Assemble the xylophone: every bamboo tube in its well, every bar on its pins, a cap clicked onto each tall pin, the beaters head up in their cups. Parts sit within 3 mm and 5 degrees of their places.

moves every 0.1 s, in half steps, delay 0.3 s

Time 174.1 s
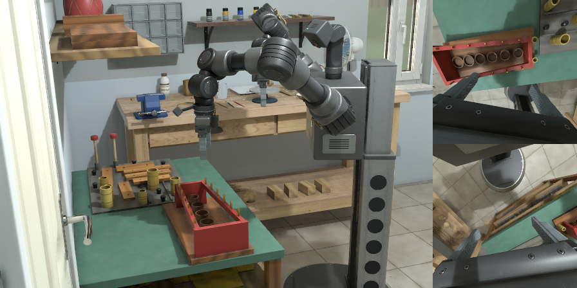C517 R543609741500600500491500400110e552531805 L487626638500600500509500600110e541548608

hold
R500496500 L500496500
R500484500e500484500 L500484500e500484500
R500468500e500468500 L500468500e500468500
R500452500e500454500 L500452500e500454500
R503442501e504448500 L503442501e502448504
R501442502e507448501 L501440502e503446503
R500446500e504450500 L500446500e501448502
R500454500e500454500 L500454500e500452500
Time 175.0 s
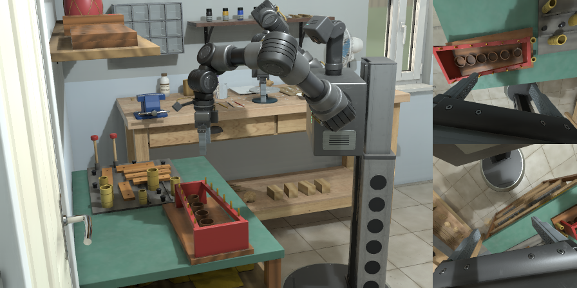C517 R543604741500600500491500400110e552526805 L487621638500600500509500600110e541543608

R500456500e497454499 L500456500e499454498
R500454500e498452501 L500454500e499452498
R500452500e498452501 L502452499e499452498
R500450500e500452500 L502452499e500452500
R500454500e498454501 L500454500e500454500
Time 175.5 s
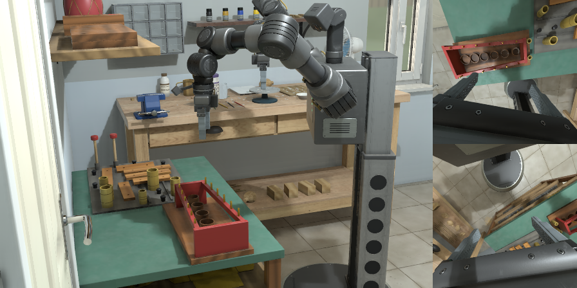C517 R543591741500600500491500400110e553514805 L487609638500600500509500600110e542531608

R502466499e493458499 L500464500e497460497
R500482500e493474499 Le497474497
R500494500
L500500500
hold
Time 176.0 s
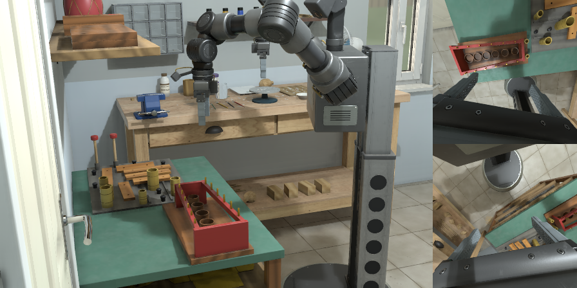C517 R543581741500600500491500400110e552503805 L487598638500600500509500600110e541521608

hold
hold
R498504512500504500500
R493512525500510500500
R486526549500520500500
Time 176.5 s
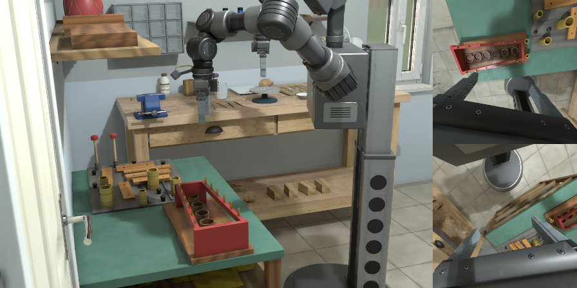C517 R543580741500600500491500400110e552502805 L487597638500600500509500600110e541519608

R481536569500528500500
R477548590500534500500
R471554603500540500500
R470558610500544500500e498546594
R468560611500544500500e504548594
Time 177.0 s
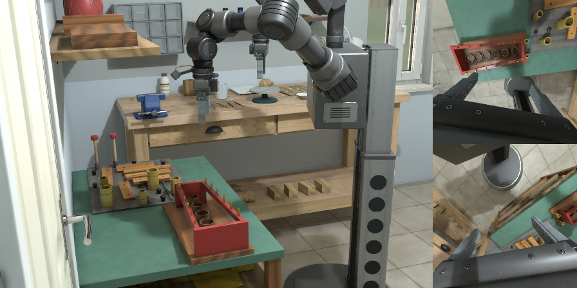C517 R541584749500600500480500402110e550505812 L487597637500600500509500600110e541519608

R470558610500544500500e512548590
R470560610501544502500e524540583 L500500500
R470558610501544502500e530538578
R470558610501544502500e534534571
R470558610500544500500e535536568
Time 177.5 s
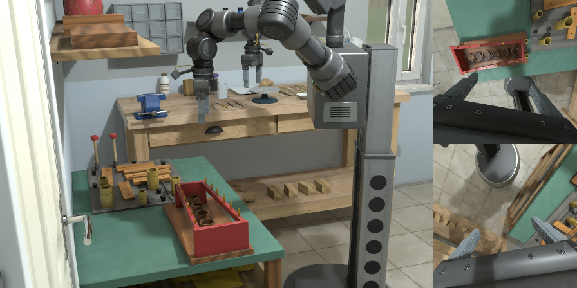C517 R535596771500600499452500412110e550516834 L487597638500600500509500600110e541519608

R468558611502544499500
R467558609503544501500
R468558611501544502500
R470558610501544502500
R468558611501544502500e530554551
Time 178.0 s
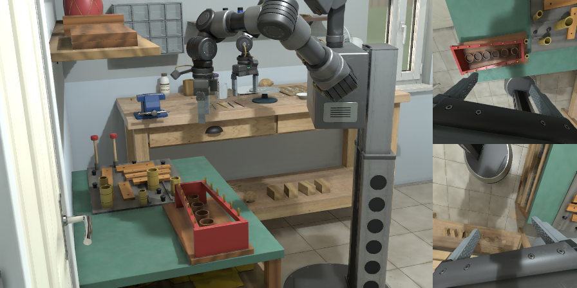C517 R527612799500600499421500438110e557525851 L487597638500600500509500600110e541519608

R468558611503544501500
R467558609503544501500
R470552599501540502500
R472546585501534502500
R479532565501526502500
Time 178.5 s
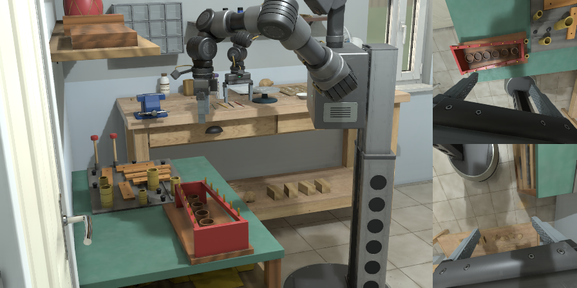C517 R521626825500600500405500470110e564539865 L487597638500600500509500600110e541519608

R486520540502518499500
R492508518
R496502506
R498500501501500502500
hold
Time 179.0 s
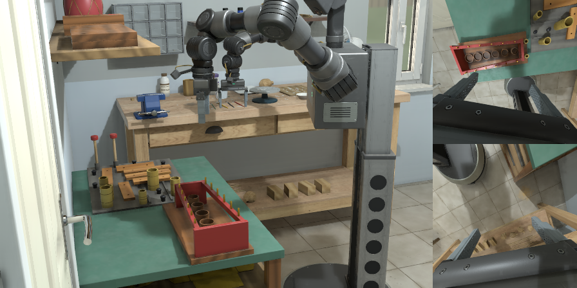C517 R516636844500600500400500495110e567548870 L487597638500600500509500600110e541519608

hold
B500500502
B500500509
B500500521
R498498496 L501500497 B500500533
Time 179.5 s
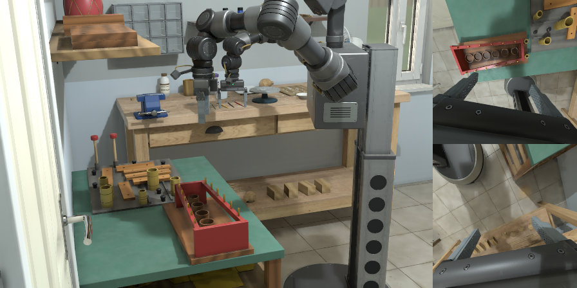C517 R515636844500600500400500497110e567549870 L487597638500600500509500600110e541519608

B500500543
L502500495 B500500552
B500500560
R499500498 B500500569
L502500499 B500500575
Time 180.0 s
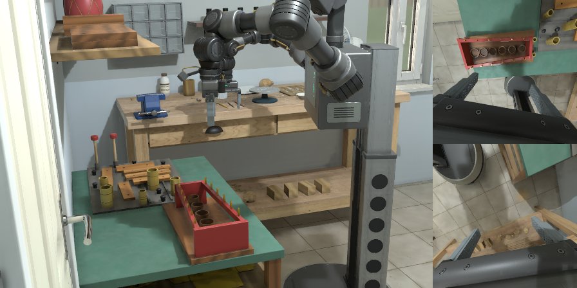C517 R505636835500600500401500488110e555548865 L495597627500600500501500600110e551519602

B500500579
L503500497 B500500583
B500500585
R500498500 B500500585
B500500584
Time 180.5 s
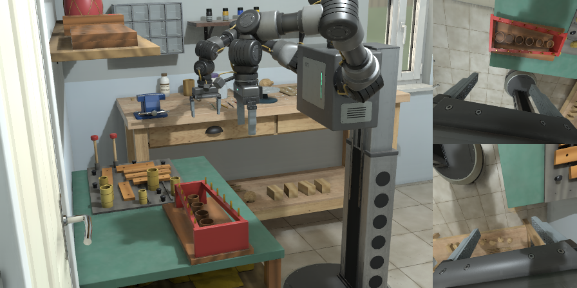C517 R481636804500600500407500464110e522548845 L522597599500600500477500597110e583519588

L501500502 B500500581
B500500577
B500500569
R501500502 B500500564
L499498503 B500500556
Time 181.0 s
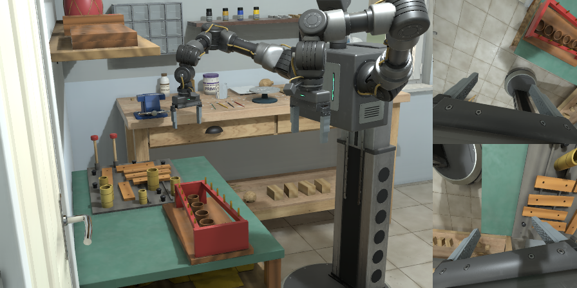C517 R464636759500600500421500438110e490548810 L563597575500600500449500586110e625519583

L498498501 B500500546
R499500503 B500500536
R500500504 L496500502 B500500525
B500500513
R500502504 L494500502 B504500504
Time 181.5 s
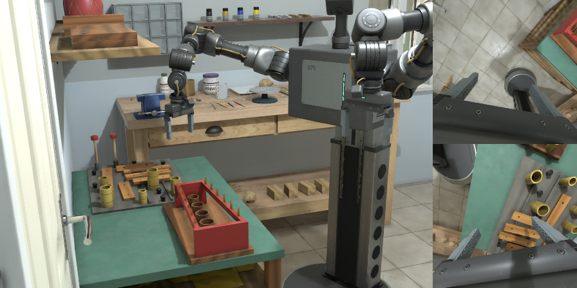C517 R460636724500600500436500423110e475548780 L596597567500600500432500573110e655519588

B516500500
R498502501 B532500499
B546500500
B553500500
B555500500
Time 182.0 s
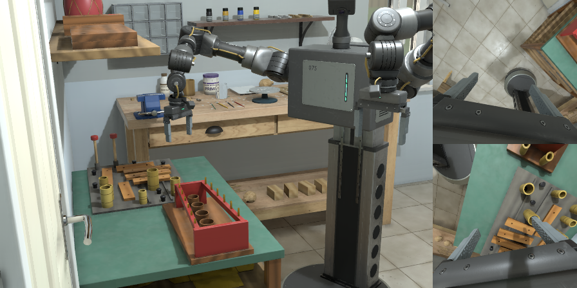C517 R460636717500600500440500420110e471549772 L603597566500600500428500570110e659519588

B550500500
B540500500
B522500500
L507496506
hold
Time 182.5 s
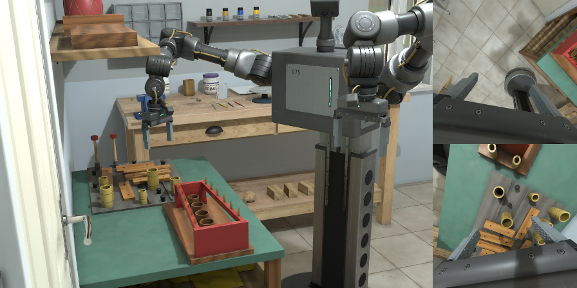C517 R440636697500600500440500420110e453549754 L583598545500600500428500570110e641519570

hold
hold
hold
hold
hold
